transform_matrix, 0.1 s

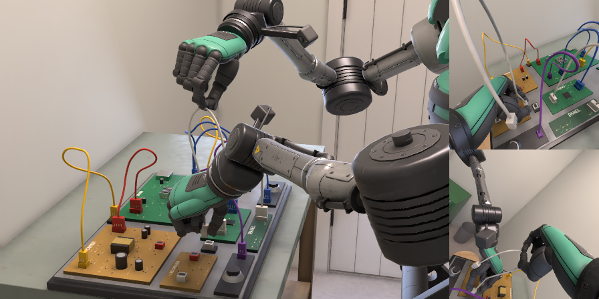R 457 137 261, 24 43 -87, 15 87 47, 0, tips 18 38 107, 20 51 108, 6 44 67, -10 41 59, -22 41 54. L 452 129 71, -1 -41 -91, -100 5 -1, 0, tips 15 -35 124, 16 -57 125, 7 -43 71, -10 -40 63, -21 -39 57. Base. Camera 183 1012 514, 25 -91 -32, -97 -26 0
right matrix: -0.960 0.150 0.237 0.457 0.242 0.868 0.433 0.137 -0.141 0.473 -0.870 0.261; gripper: 0.000; thumb: 0.018 0.038 0.107; index: 0.020 0.051 0.108; middle: 0.006 0.044 0.067; ring: -0.010 0.041 0.059; little: -0.022 0.041 0.054
left matrix: -0.050 -0.999 -0.010 0.452 -0.910 0.050 -0.411 0.129 0.411 -0.012 -0.912 0.071; gripper: 0.000; thumb: 0.015 -0.035 0.124; index: 0.016 -0.057 0.125; middle: 0.007 -0.043 0.071; ring: -0.010 -0.040 0.063; little: -0.021 -0.039 0.057
base: 0.000 0.000 0.000

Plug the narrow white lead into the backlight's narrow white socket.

right matrix: -0.960 0.150 0.237 0.458 0.242 0.868 0.433 0.136 -0.141 0.473 -0.870 0.257; thumb: 0.018 0.042 0.105; index: 0.019 0.047 0.106
left matrix: 0.046 -0.998 0.031 0.453 -0.925 -0.054 -0.377 0.128 0.378 -0.011 -0.926 0.070; thumb: 0.016 -0.045 0.120; index: 0.018 -0.046 0.122; middle: 0.007 -0.043 0.069; ring: -0.010 -0.040 0.061; little: -0.020 -0.040 0.055
